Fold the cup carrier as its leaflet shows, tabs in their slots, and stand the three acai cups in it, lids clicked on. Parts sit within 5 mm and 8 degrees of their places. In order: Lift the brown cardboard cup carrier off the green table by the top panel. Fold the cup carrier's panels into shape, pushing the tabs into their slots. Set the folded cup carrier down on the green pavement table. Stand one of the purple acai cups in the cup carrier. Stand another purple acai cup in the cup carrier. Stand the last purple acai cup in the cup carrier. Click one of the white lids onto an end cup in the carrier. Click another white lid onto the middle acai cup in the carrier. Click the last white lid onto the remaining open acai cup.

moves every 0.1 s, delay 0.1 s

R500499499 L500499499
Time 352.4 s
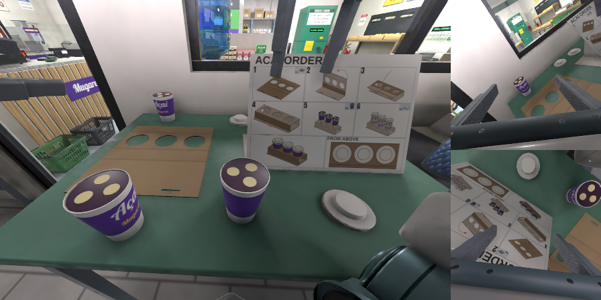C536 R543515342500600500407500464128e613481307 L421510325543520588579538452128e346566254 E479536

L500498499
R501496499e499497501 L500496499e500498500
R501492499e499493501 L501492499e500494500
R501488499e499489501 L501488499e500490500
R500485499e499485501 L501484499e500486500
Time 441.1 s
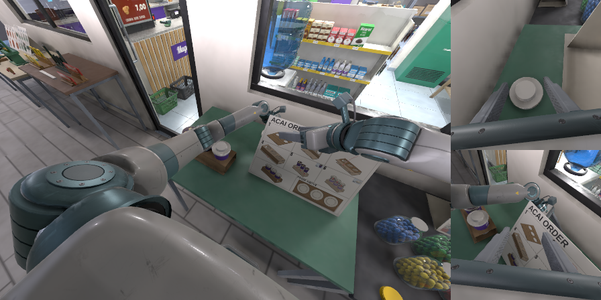C550 R560595349478564573596500530072e647558257 L594653396575564485480500402078e474610354 E532550

L508524500
L509522499
L506514498
hold
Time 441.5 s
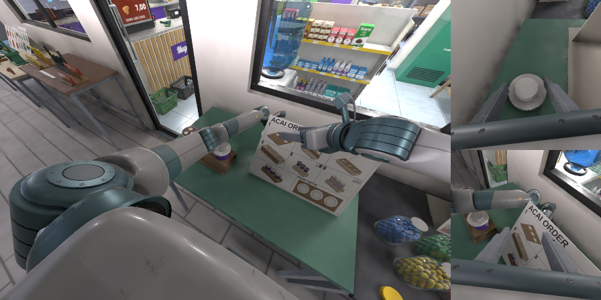C550 R560595349478564573596500529072e647558257 L597661396575564485480500402078e479611352 E532550

hold
R499499499 L499499499500500500468
hold
hold
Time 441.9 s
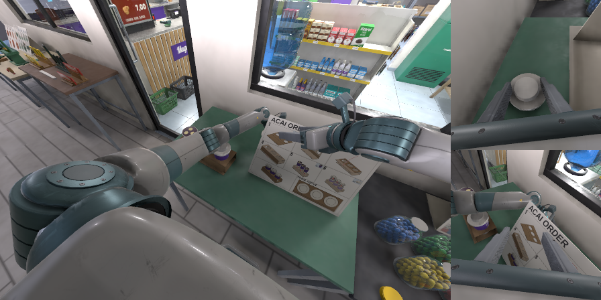C550 R560595349478564573596500530072e647558257 L597662396575564485480500402055e480611352 E532550

hold
hold
hold
hold
L499484500500498500496
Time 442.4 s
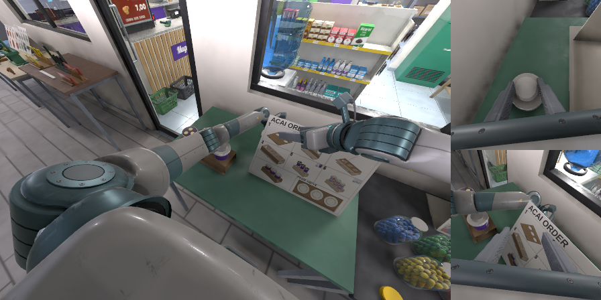C550 R560595349478564573596500530072e647558257 L597662396575564485480500402049e481611352 E532550

L496469502500496500500
L487460508501494500500e481494510
L475460514500494500500e474494511
L463462520500493500500e467494511
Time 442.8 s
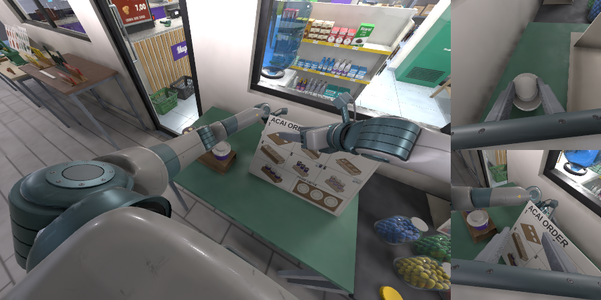C550 R560595349478564573596500530072e647558257 L596654397575565488484501401048e476610354 E532550

L455465522500493500500e460493511
L448468516500493500500
L443471507500493499500
L441473496500492499500
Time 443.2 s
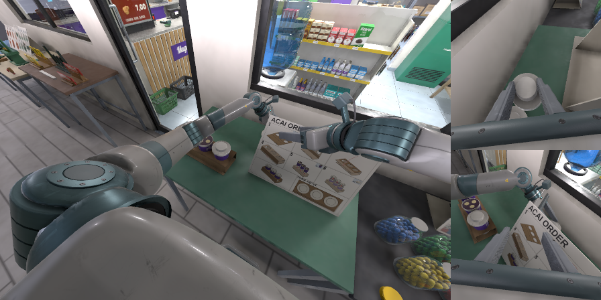C550 R560595349478564573596500530072e647558257 L581642405576565496494501400048e460608358 E532550

L441475489499491499500
L442477482499491500500
L443479478499492500500
L443480475500493500500
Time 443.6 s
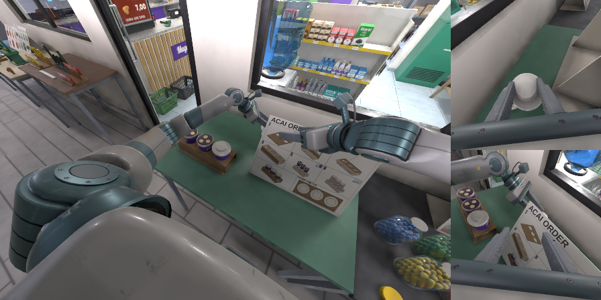C550 R560595349478564573596500530072e648558257 L560633402576564504505501400048e436608357 E532550

L444481474500493500500
L444481474500493500500
L443481474499493500500
L442483475499493500500
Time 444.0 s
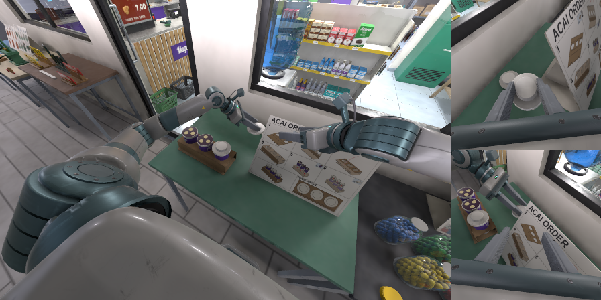C550 R560595349478564573596500530072e648558257 L539626394575564513515501401048e413604351 E532550

L442485476499492500500
L440488478500492500500
L439491480500492500500
L440495483500493500500
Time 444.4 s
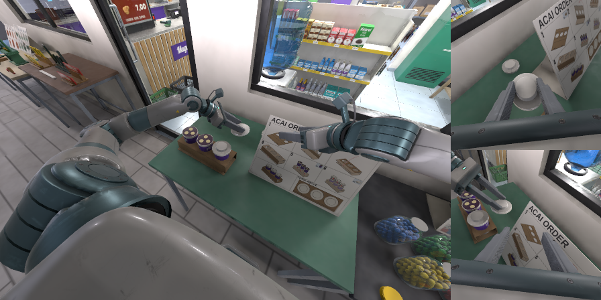C550 R560595349478564573596500530072e648558257 L518620385574564520525501403048e390594342 E532550

L443498485499493500500
L448501488499494500500
L454503490500495500500
L458504492500495500500e487403490
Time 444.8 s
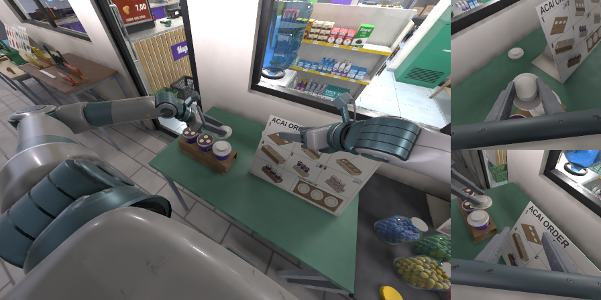C550 R560595349478564573596500530072e648558257 L497620380572564527534500406048e370568331 E532550

L457506493500495500500e495418489
L452507493500495500500e493441481
L448509492500494500500e489461474
L448509492500494500500e485476470
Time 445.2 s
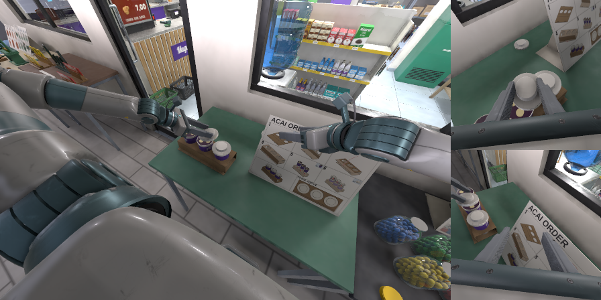C550 R560595350478564573596500530072e648558257 L481622378570564531540501409048e365537326 E532550

L454509492499494501500
L465507494499496501500
L478506496499497501500
L489503497
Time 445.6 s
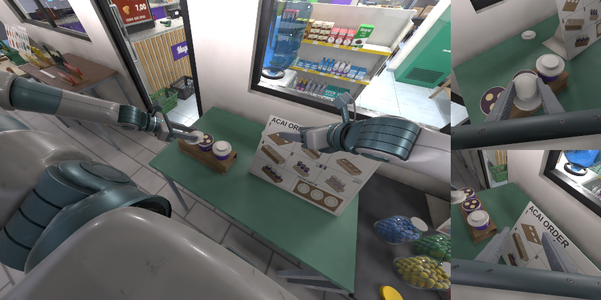C550 R560595350478564573596500530072e649558258 L464625377568564536547500412048e361530316 E532550

hold
hold
hold
hold
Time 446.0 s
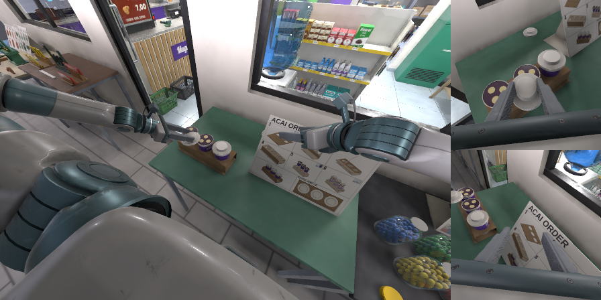C550 R560595350478564573596500529072e648558257 L461626376567565536548500412048e360529315 E532550

L500499498501500500500
L501500498
hold
hold
L501499498
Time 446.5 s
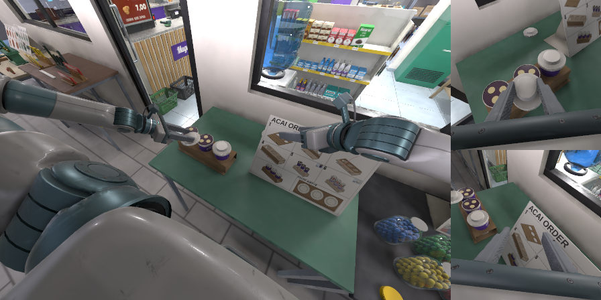C550 R560595350478564573596500530072e648558258 L461626376567564537548501412048e360530314 E532550

hold
hold
L513501504
L525503511
L534505516
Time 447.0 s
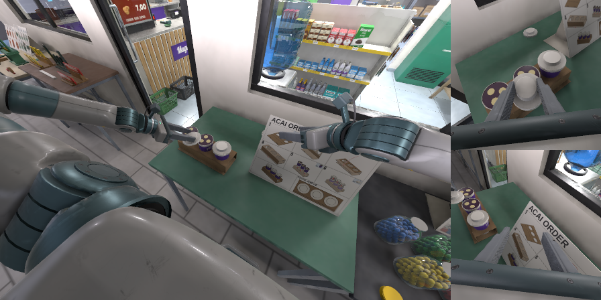C550 R560595350478564573596499530072e648558258 L464626377567564537548501412048e360531315 E532550

L534506517
L528508513
L520509508
L511511503
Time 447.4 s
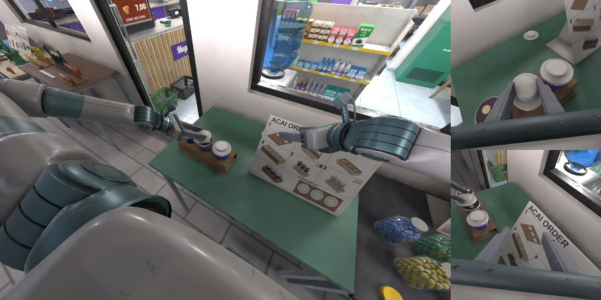C550 R560595349478564573596500529072e648558257 L475630383567565537548500412048e363543324 E532550

L505513500
L502512499
L500510499
L500508499
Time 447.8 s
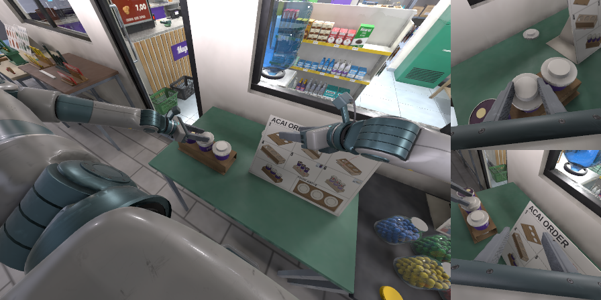C550 R560595349478564573596500530072e648558257 L477634384567564537548501412052e365549326 E532550

L500508498
L500510498
L500509498500500500490
L500513498
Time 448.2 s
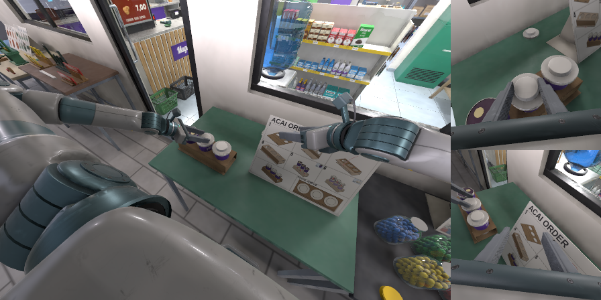C550 R560595350478564573596500529072e648558258 L477636384568564537548501412054e365551327 E532550

L500517498
hold
hold
hold
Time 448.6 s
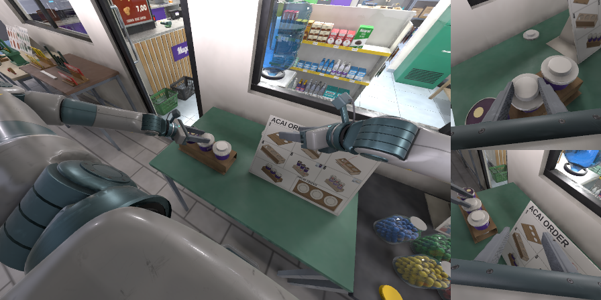C550 R560595350478564573596499529072e648558259 L477637385569562538547501412054e365552328 E532550

hold
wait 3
L500511498
L500505498498499503518
L500502498
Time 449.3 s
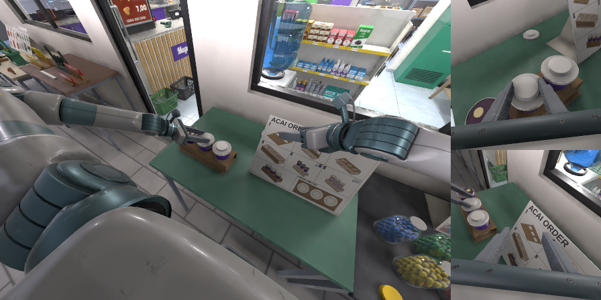C550 R560595350478564573596500530072e648558259 L477637385569562538548501412057e365552328 E532550

L499494498
L493482494
L488468490
L484455487e495449484
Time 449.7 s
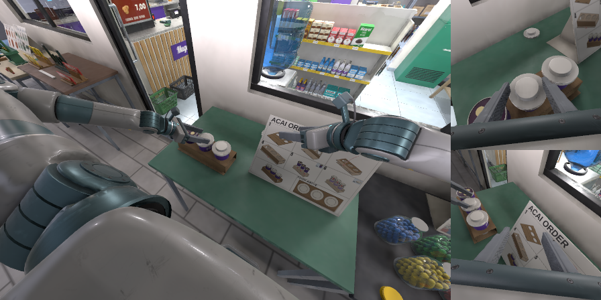C550 R560595349478564573596500530072e648558257 L476633383567564537548500412072e364549326 E532550

L486449488
L506456497500502500500
L529469507500503500500
L544485514500503500500
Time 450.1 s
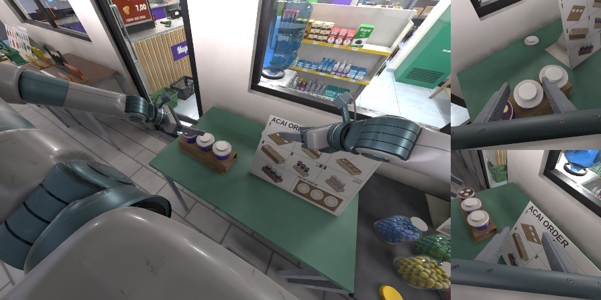C550 R560594350478564573596499529072e648558258 L474617382567564537548501412072e364531322 E532550

L545494517
L544498517500502499500e509599521
L545499516e520606522
L550499515501503499506
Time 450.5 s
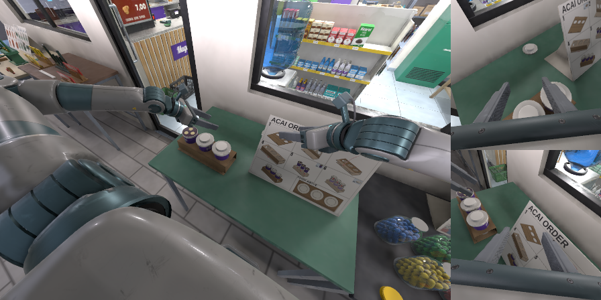C550 R560595349478564573596500530072e648558257 L489615388568565535545500411072e366550329 E532550

L556503517501503500500
L558507520500502500500
L560510521500502500500
L559513521500502500500
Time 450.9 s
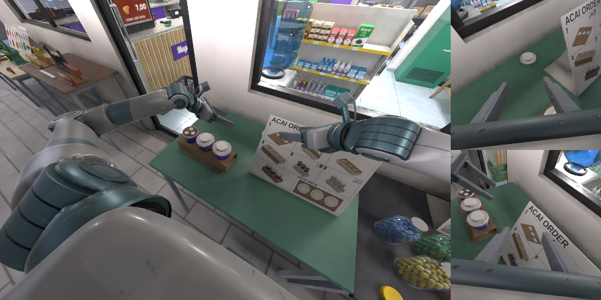C550 R560595349478564573596500529072e648558257 L509617395569564532542500409078e382583340 E532550

L557516520501502500500
L556519520501502500500
L554523520501502500500
L554525520501502500500
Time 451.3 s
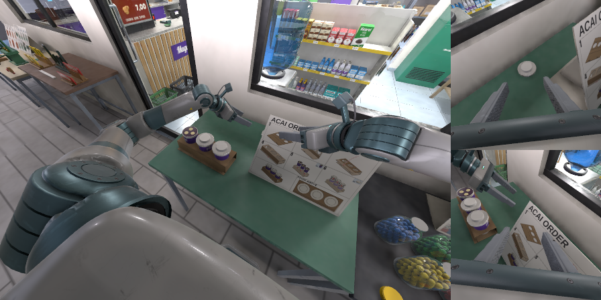C550 R560595349478564573596499529072e648558257 L530624403571565529539500408078e404600349 E532550

L553527520501502500500
L552528520501502500500
L550530519500502500500
L549532518500502499500
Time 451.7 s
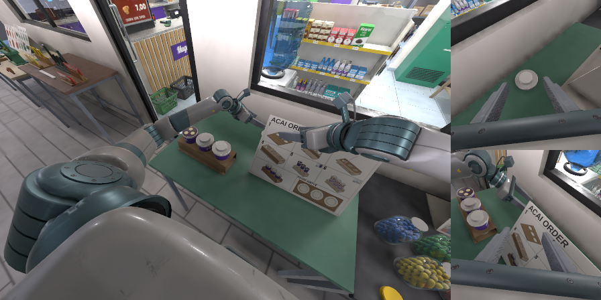C550 R560595349478564573596500529072e648558257 L549634411571565527535500406078e425608354 E532550

L542536516501502499500
L534539512
L523535509501500500500
L514528506501500500500
